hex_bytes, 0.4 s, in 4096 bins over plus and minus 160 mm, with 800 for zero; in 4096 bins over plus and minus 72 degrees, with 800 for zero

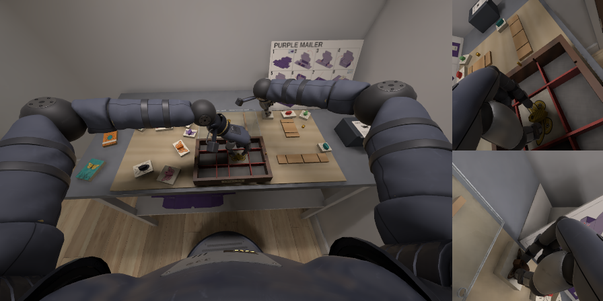R 204 487 585, 43 90 -1, 2 0 100, 2, tips 15 34 124, 16 57 126, 6 43 74, -10 40 66, -22 39 59. L 47 469 323, 3 100 1, -99 3 -11, 14, tips 15 -26 124, 16 -66 126, 6 -45 65, -10 -43 58, -22 -41 52. Base. Camera 525, 0 81 58, 100 0 0

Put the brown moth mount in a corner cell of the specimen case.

7F08017E9800800800FFF8068577E580F7AE7DE8018027CB8008007DB80D80E7D3808B3B6F17F97FB5C4D9380080080080080080080181085480182883480880B840800800800
